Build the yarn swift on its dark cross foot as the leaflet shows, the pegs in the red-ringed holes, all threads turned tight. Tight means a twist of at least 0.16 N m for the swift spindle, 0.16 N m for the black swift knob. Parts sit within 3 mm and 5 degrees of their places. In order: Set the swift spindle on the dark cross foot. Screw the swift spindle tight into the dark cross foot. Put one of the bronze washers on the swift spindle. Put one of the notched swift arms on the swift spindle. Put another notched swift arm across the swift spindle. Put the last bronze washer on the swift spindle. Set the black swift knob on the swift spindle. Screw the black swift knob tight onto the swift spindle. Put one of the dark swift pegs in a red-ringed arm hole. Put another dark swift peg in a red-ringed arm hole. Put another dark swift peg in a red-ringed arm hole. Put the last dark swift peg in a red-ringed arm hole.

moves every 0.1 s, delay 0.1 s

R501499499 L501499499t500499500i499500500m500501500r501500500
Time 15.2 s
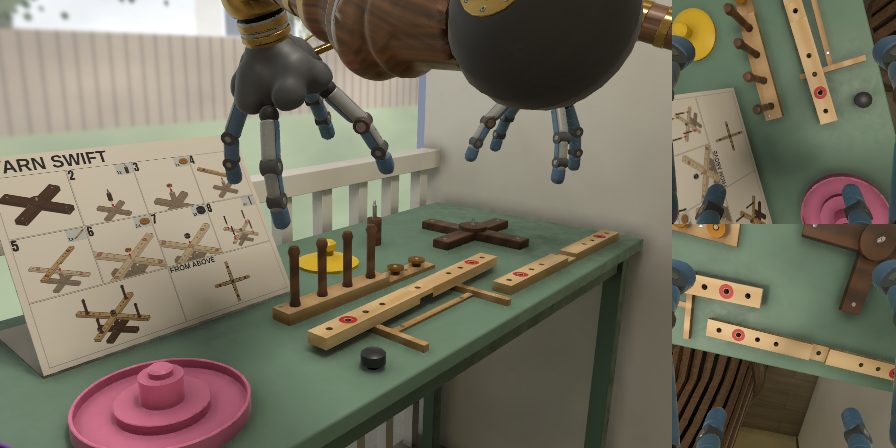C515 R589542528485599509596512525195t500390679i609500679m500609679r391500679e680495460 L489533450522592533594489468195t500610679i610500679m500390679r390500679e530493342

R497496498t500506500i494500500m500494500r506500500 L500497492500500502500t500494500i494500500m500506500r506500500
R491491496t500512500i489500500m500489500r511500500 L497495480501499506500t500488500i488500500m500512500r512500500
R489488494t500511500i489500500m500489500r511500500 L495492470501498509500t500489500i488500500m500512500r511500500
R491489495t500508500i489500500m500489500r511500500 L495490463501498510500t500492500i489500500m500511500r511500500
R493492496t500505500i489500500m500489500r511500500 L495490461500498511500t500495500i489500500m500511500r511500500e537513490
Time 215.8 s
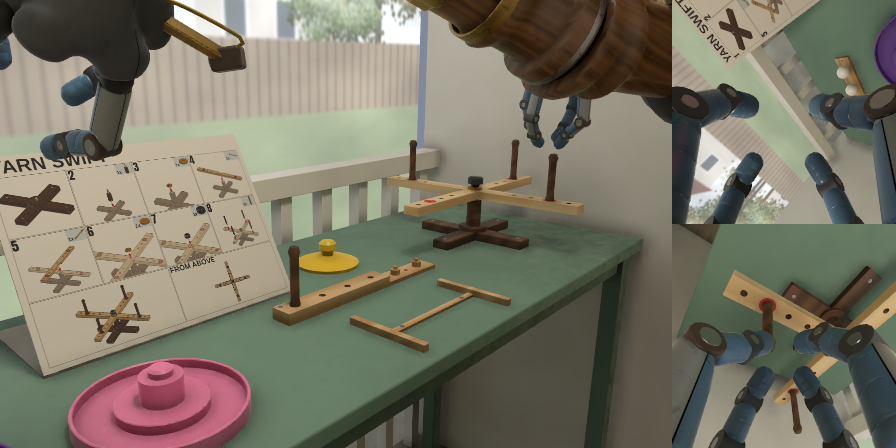C515 R603533545495596529446473580034t500473679i527500679m500527679r473500679e658499441 L434506378436558551554581475070t500545679i545500679m500455679r455500679e573499370

R457506468512504511500
R456509467511504513500e531485474
R456509466510503515500e527486476
R456508466508502517500e521488476
R456508467506502518500e515489477
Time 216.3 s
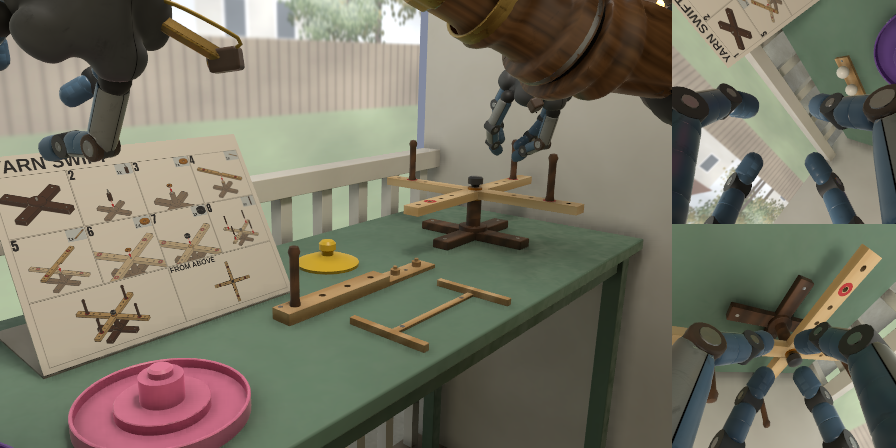C515 R578537529477585548462447575034t500473679i527500679m500527679r473500679e671492428 L434506378436558551554581475070t500545679i545500679m500455679r455500679e573500369

R456509467505502519500e511490479
R456509467503501520500
R457509468500500520500
R457509469496499518500
R456509469492499514500
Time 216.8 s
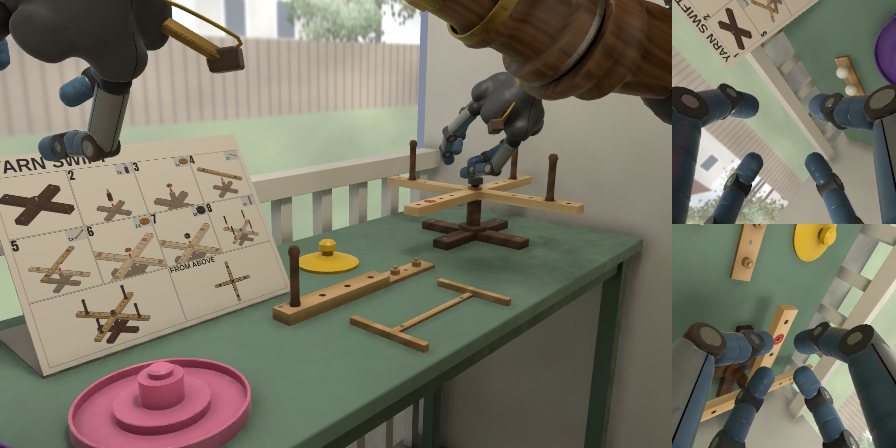C515 R552541513452571551484436575034t500473679i527500679m500527679r473500679e672490419 L434506378436558551554581475070t500545679i545500679m500455679r455500679e573499370

R455508470488500509500
R455507471485500504500e472517514
R455507470483500499500e463520520
R454507470482501496500e453521521
R454506471482502494500e446520522
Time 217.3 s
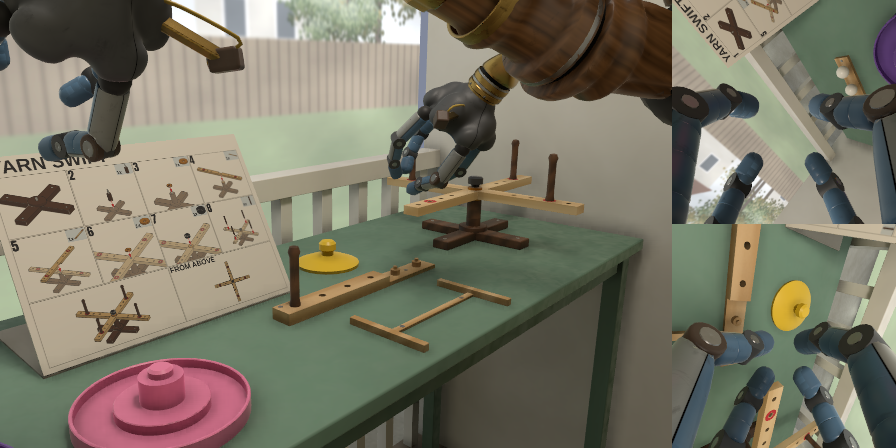C515 R527546496449580532490458590034t500473679i527500679m500527679r473500679e655499425 L434506378436558551554581475070t500545679i545500679m500455679r455500679e573500370

R454506471483503492500
R454506470485504490500
R454506470487504489500
R454506470488504488500
R454506470490505487500
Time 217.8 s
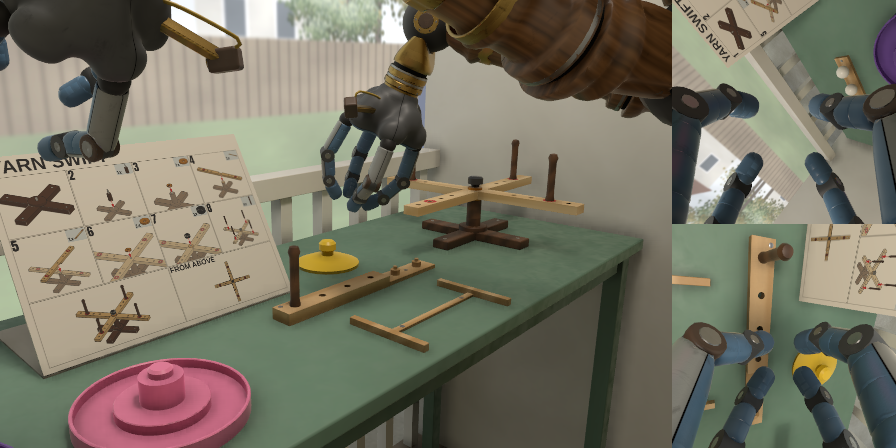C515 R502550479466593512492485599034t500473679i527500679m500527679r473500679e622506439 L434506378436558551554581475070t500545679i545500679m500455679r455500679e573500370

R456507472491505486500
R458510473492505486500
R467514479494504485500
R482517488495502484500
R494514496497500487500
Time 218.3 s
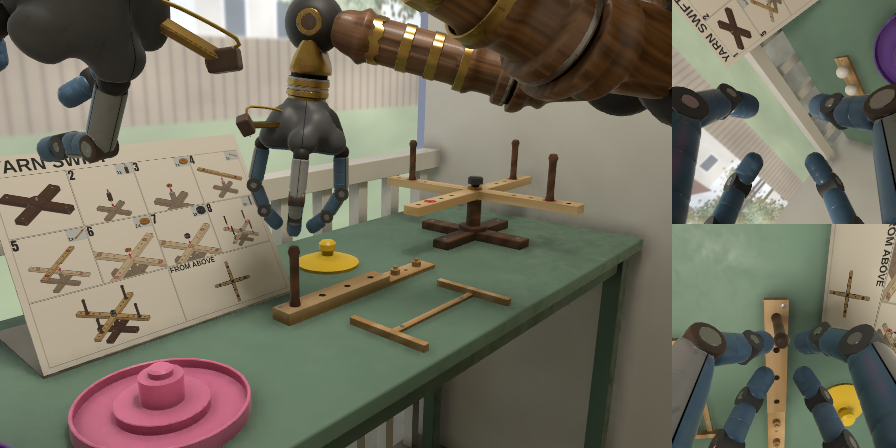C515 R483558467495600502498498600034t500473679i527500679m500527679r473500679e589501450 L433507378436558551554581475070t500545679i545500679m500455679r455500679e573499370

R500506499498500494500
hold
hold
hold
hold
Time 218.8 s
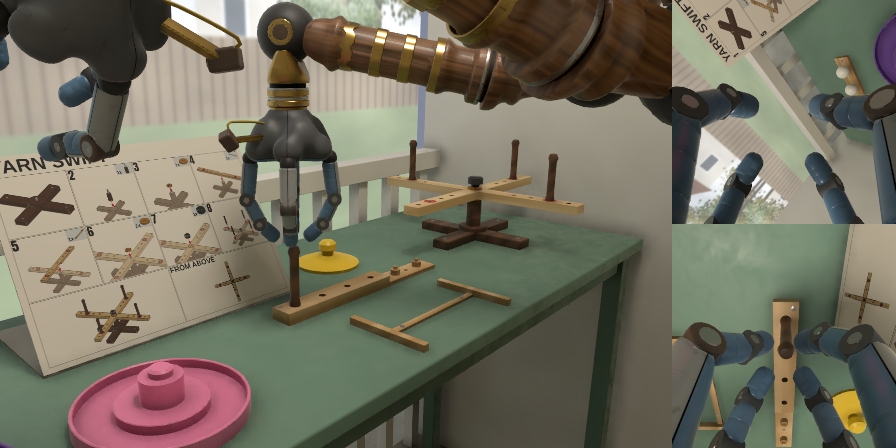C515 R483559467500600500498500600034t500473679i527500679m500527679r473500679e585500451 L434506378436558551554581475070t500545679i545500679m500455679r455500679e573499370

R500500501
R501500502
hold
hold
hold
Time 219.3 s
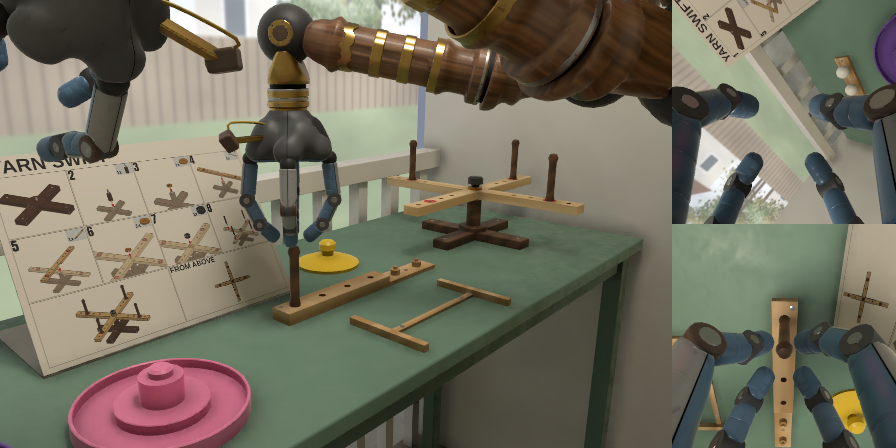C515 R483560467500600500498500600034t500473679i527500679m500527679r473500679e585500451 L433507378436558551554581475070t500545679i545500679m500455679r455500679e573500370

R502512501
R503525502
R503532502
R502533501
R502529500
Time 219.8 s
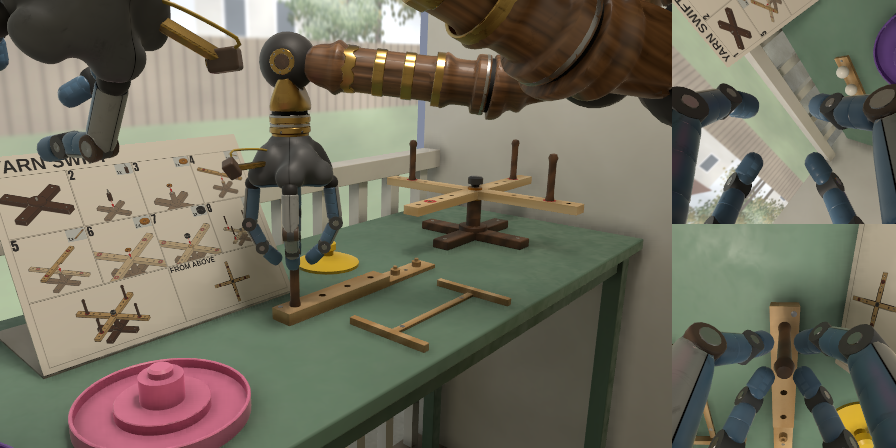C515 R484573468501600500499500600034t500473679i527500679m500527679r473500679e586500451 L433507378436558551554581475070t500545679i545500679m500455679r455500679e573500370

R502522500
R501511500
R501503500
hold
hold
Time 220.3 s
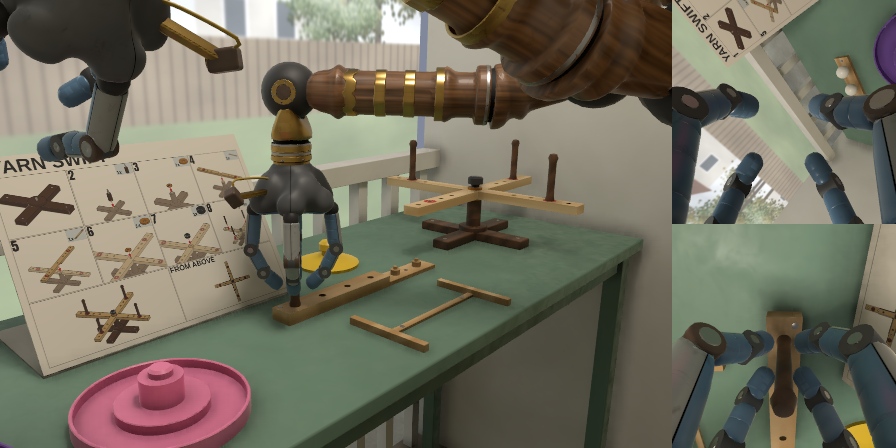C515 R484579468500600500498500600034t500473679i527500679m500527679r473500679e586500451 L434507378436558551554581475070t500545679i545500679m500455679r455500679e573500370

hold
hold
R501499499
hold
hold
R502499500
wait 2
Rt500506500i494500500m500494500r506500500
hold
Rt500506499i494500499m500494499r506500499
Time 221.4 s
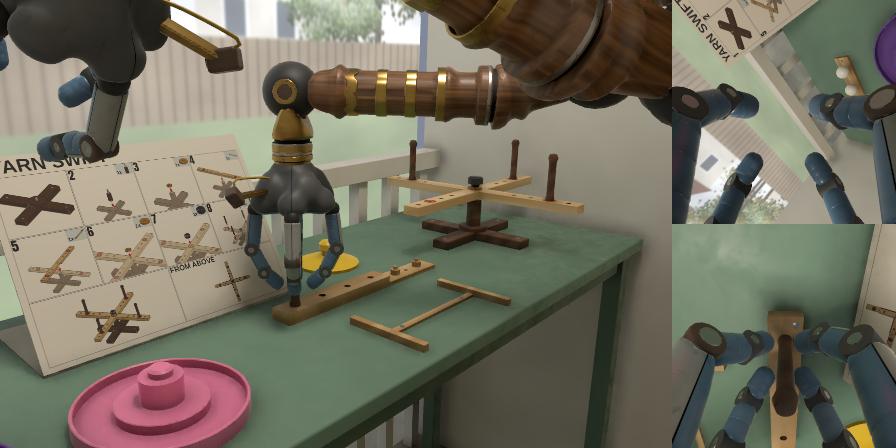C515 R484579468500600500498500600028t500476679i524500680m500524680r475500680e586500451 L434507378436558551554581475070t500545679i545500679m500455679r455500679e573500370

Rt500506499i493500499m500493499r507500499
Rt500505500m500494500
Rt500504500i495500500m500495500r505500500
Rt500504500i495500500m500494500r505500500
Rt500505500i495500500m500496499r505500500
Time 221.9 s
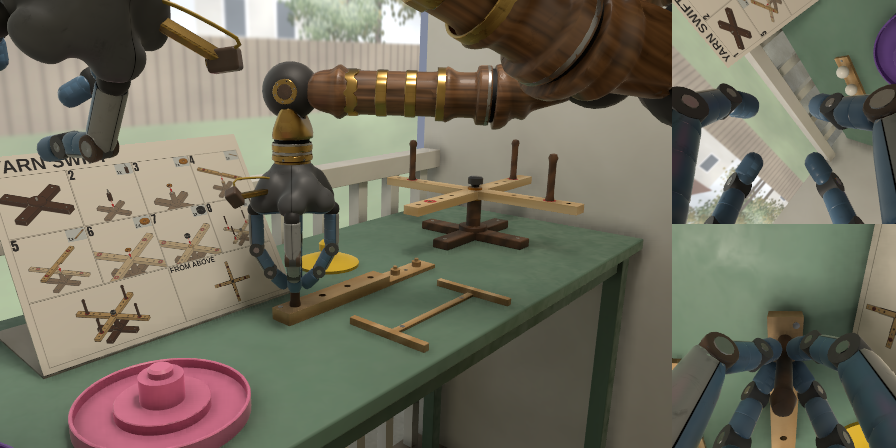C515 R484579468500600500498500600013t500484679i516500679m500516680r484500679e586500451 L434507378436558551554581475070t500545679i545500679m500455679r455500679e573500370

Rt500501499i498500499r502500499
Rt500503497i494500496m500493495r506500496
R501494500
R501483500m500494497r505500497
R504472503501499504500
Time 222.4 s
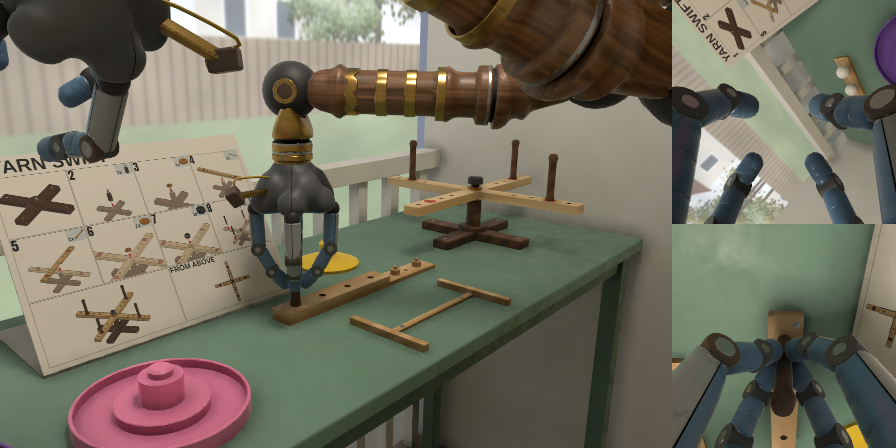C515 R484577468500600500498500600011t500485678i515499679m500515679r485500679e587500451 L433507378436558551554581475070t500545679i545500679m500455679r455500679e573500370

R510465509503498511500
R519467519505496515500
R528477530506493515500
R533486538507492514500
R533490541509493512500
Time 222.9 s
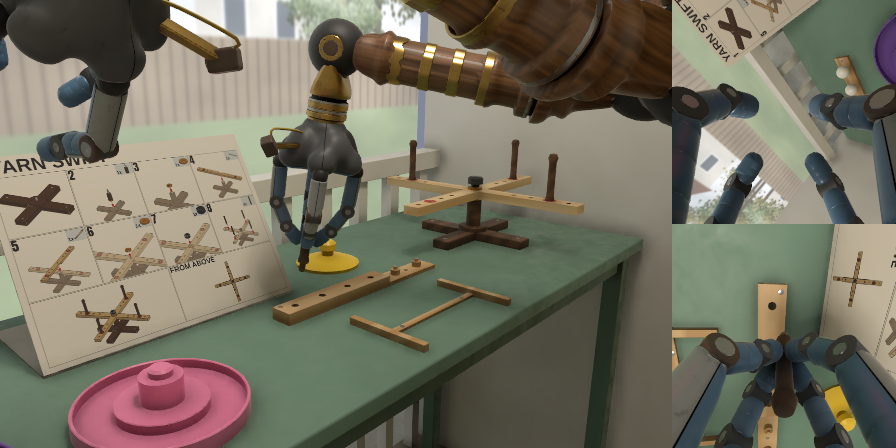C515 R492562478478597506491492599011t500485678i515499679m500515679r485500679e610505444 L434506378436558551554581475070t500545679i545500679m500455679r455500679e573500370

R533490540511493511500
R533490539513493510500
R533489539513493508500
R533489539512494504500
R533489539510494499500
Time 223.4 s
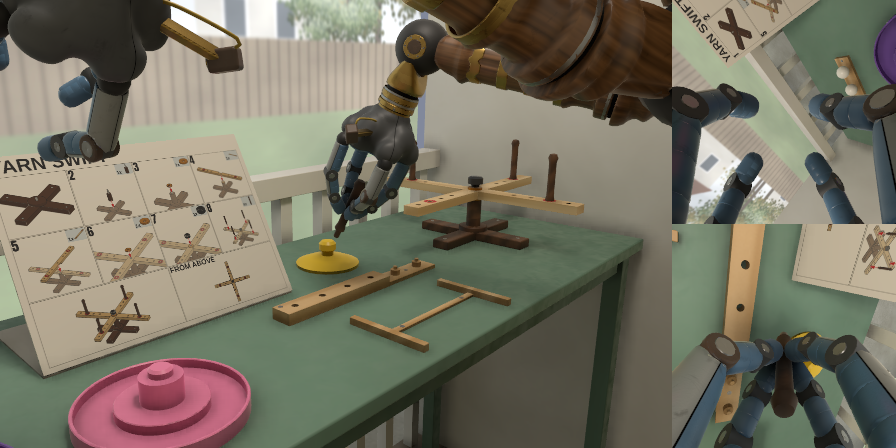C515 R509556500460589521481469593011t500485678i515499679m500515679r485500679e629505435 L434506378436558551554581475070t500545679i545500679m500455679r455500679e573500370

R532489540507494494500
R530488540504494489500
R529487541501494486500
R530488540498494484500
R530488540495493484500
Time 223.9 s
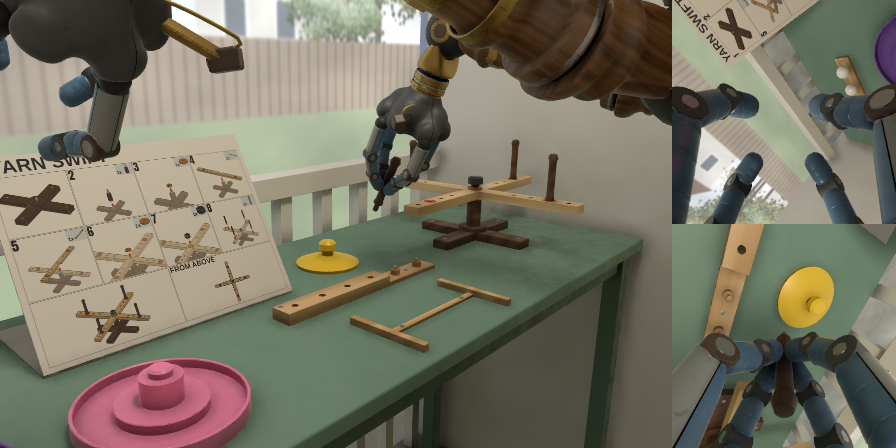C515 R527550522472593524464467587011t500485678i515500679m500515679r485500679e623506441 L434507378436558551554581475070t500545679i545500679m500455679r455500679e573500370

R530487540494493485500
R531487541492493486500
R530490540490493487500
R528493538488493487500
R521500529490494490500
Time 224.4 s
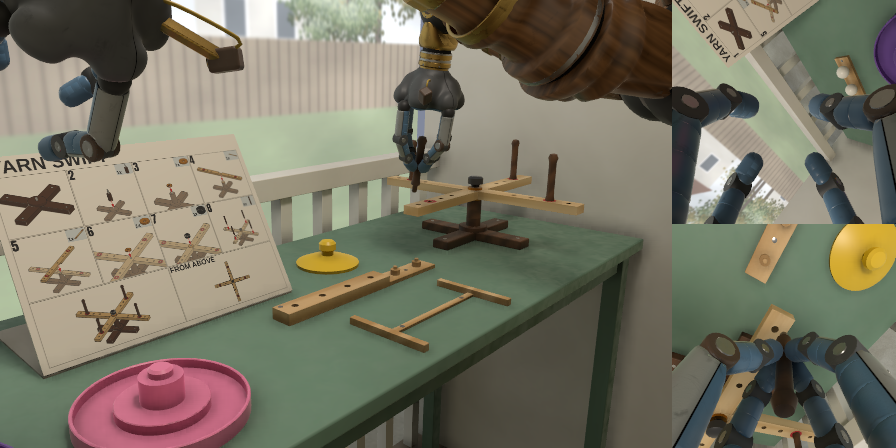C515 R544545544493600507446491584011t500485678i515500679m500515679r485500679e603503459 L434506378436558551554581475070t500545679i545500679m500455679r455500679e573500370

R512510516
R505512505
R502505499501500499500
hold
hold
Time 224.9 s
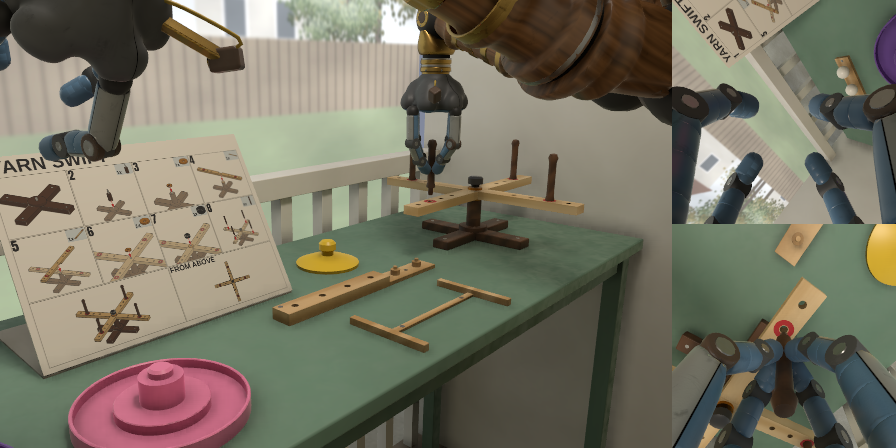C515 R549548550500600500442500581011t500485678i515500679m500515679r485500679e601502462 L434506378436558551554581475070t500545679i545500679m500455679r455500679e573499370

hold
hold
hold
R500499499
hold
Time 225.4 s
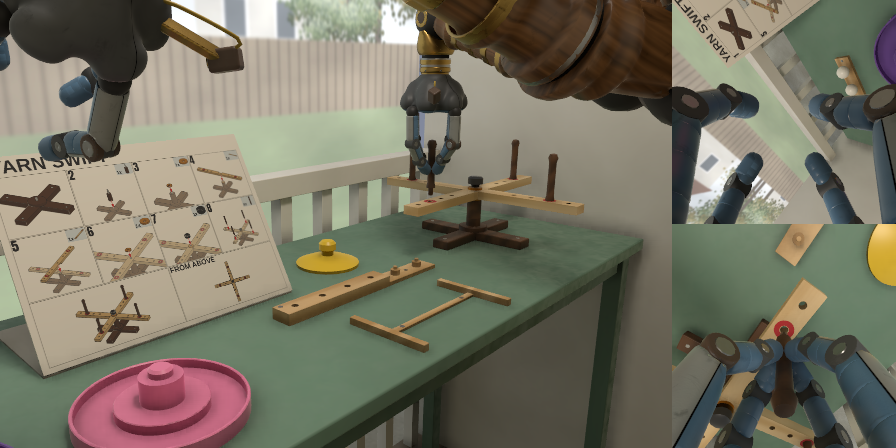C515 R549548550500600500442500581011t500485678i515500679m500515679r485500679e601502462 L434506378436558551554581475070t500545679i545500679m500455679r455500679e573500370

hold
R500499499
hold
R500500499
R500504499
R500508499
R500510499
R501509499
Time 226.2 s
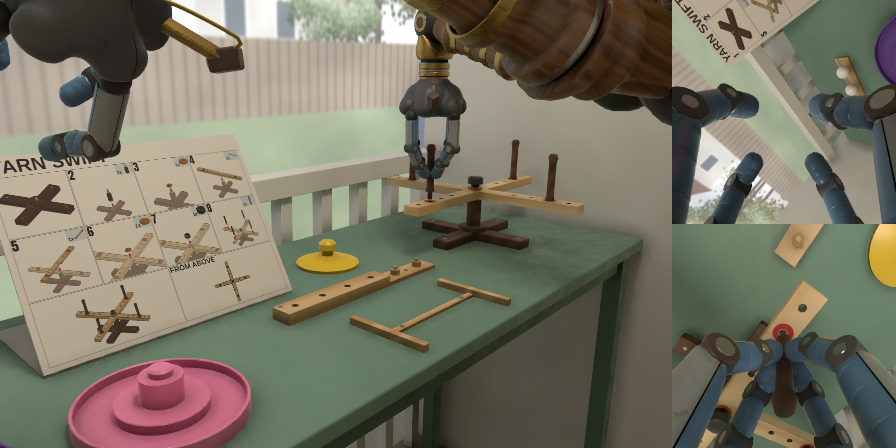C515 R548552550500600500442500581011t500485678i515500679m500515679r485500679e601502462 L434506378436558551554581475070t500545679i545500679m500455679r455500679e573500370

R501509499
R501508499
R501504499
hold
hold
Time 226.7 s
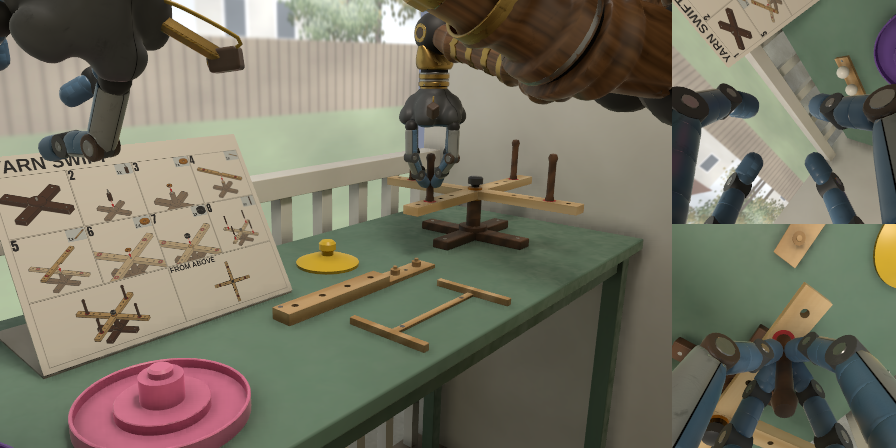C515 R549555550500600500442500581011t500485678i515500679m500515679r485500679e601502462 L434506378436558551554581475070t500545679i545500679m500455679r455500679e573500370

hold
R500500499
hold
R500499499
hold
R500499500
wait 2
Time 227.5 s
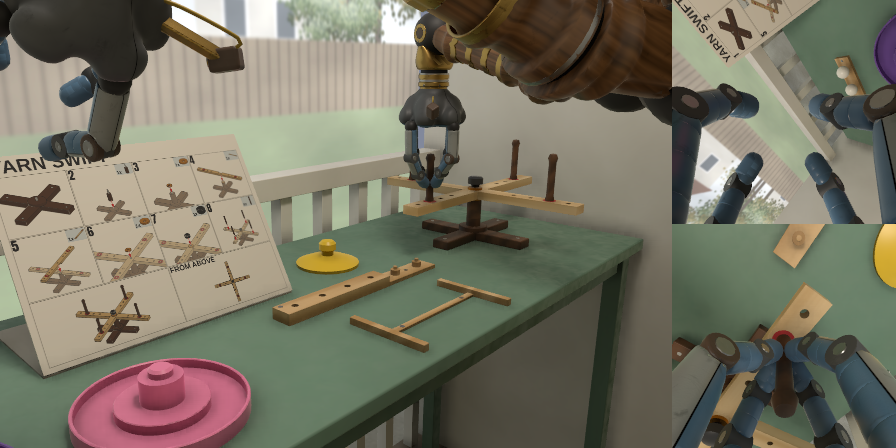C515 R548555550500600500442500581011t500485678i515500679m500515679r485500679e601502462 L434506378436558551554581475070t500545679i545500679m500455679r455500679e573500370

hold
Rt500501500i497500499m500497499r502500499
Rt500501500i499500500m500499500r501500500
Rt500499500i501500500m500501500r499500500
Rt500498499i502500499m500502499r498500499
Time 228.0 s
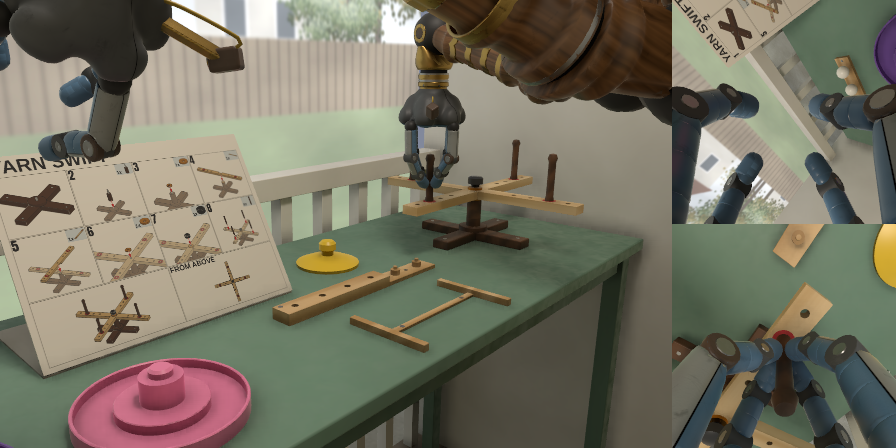C515 R548555550500600500442500581012t500484679i516499680m500516680r484500679e601502462 L434506378436558551554581475070t500545679i545500679m500455679r455500679e573500370

Rt500497499i502500499m500502499r498500499
Rt500497500i503500500m500503500r497500500
Rt500492500i509500500m500510500r491500500
hold
Rt500494500r493500500
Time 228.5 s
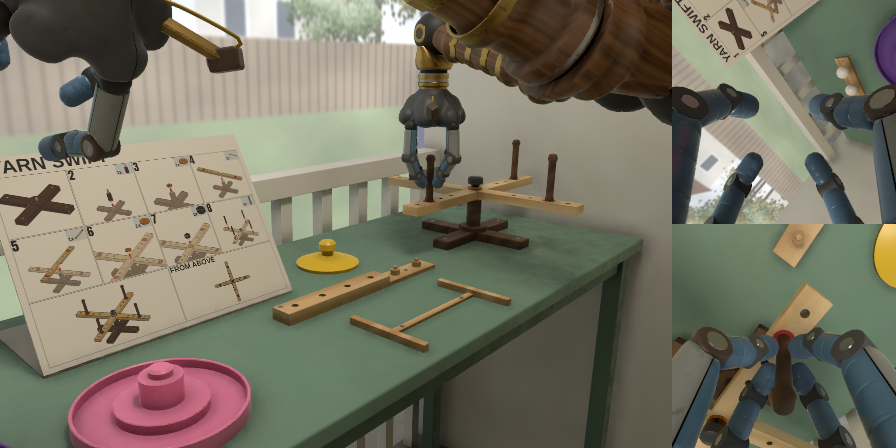C515 R548555550500600500442500581028t500476678i523499678m500524679r477500678e601502462 L434506378436558551554581475070t500545679i545500679m500455679r455500679e573500370

hold
Rt500499501
hold
hold
R501488498t500494500i507501500m500506500r494500500
R501475498t500488500i512501501m500512500r488500501
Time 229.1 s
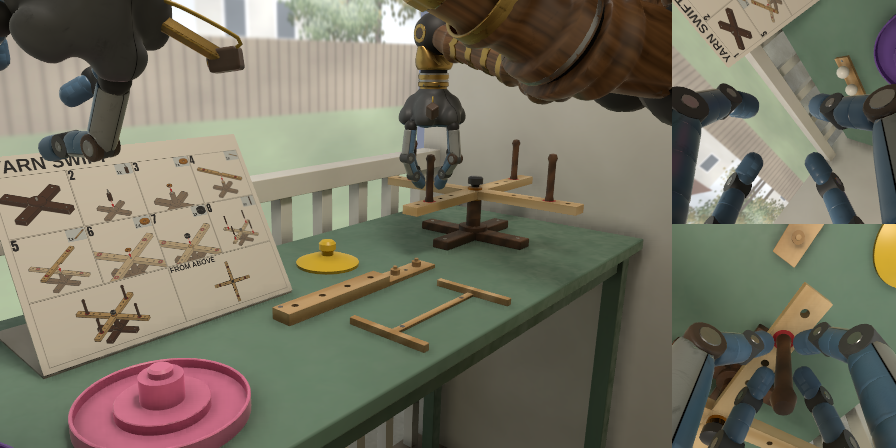C515 R549554550500600500442500581036t500472679i527500679m500528679r472500678e601502462 L434506378436558551554581475070t500545679i545500679m500455679r455500679e573500370

R500463499t500484500i517500501m500516500r484500501
R500458499t500483500i518500500m500518500r482500500
R500469500t500483500i518500500m500518500r482500500
R500486499t500483500i518500500m500519500r481500500
R501495499t500484500i517500500m500517500r483500500
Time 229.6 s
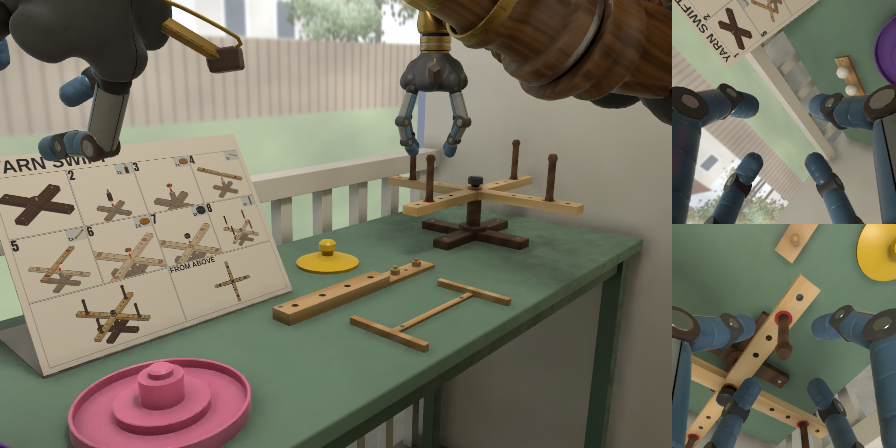C515 R548538550500600501442499581088t500445679i553500679m500553679r447500679e599501464 L434506378436558551554581475070t500545679i545500679m500455679r455500679e573500370

R501495499500500500500t500490500
R501494499
R500493501501500500500e493499499
R499490504502500501500e485497497
R499489505e479496495
